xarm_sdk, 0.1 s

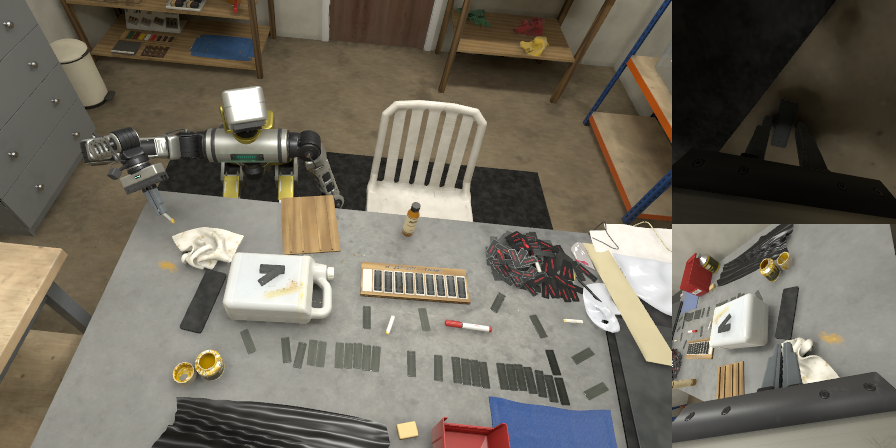R 461 -194 916, 61 37 -70, 12 -91 -39, 1. L 168 315 13, 0 0 -100, 36 -93 0, 33. Base. Camera 1189 232 1848, -59 6 -81, 4 100 4
right.set_servo_cartesian([461.4, -193.6, 916.1, -150.8, -37.0, -11.4])
right.set_gripper_position(11)
left.set_servo_cartesian([168.2, 315.4, 13.5, -180.0, 0.0, 21.1])
left.set_gripper_position(258)
base.move(0.0, 0.0, 0.0)

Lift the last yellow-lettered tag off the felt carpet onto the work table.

right.set_servo_cartesian([461.7, -193.8, 915.9, -150.8, -37.0, -11.4])
right.set_gripper_position(2)
left.set_servo_cartesian([166.3, 314.9, 13.5, -180.0, 0.1, 21.1])
base.move(-0.1, 0.0, 0.0)
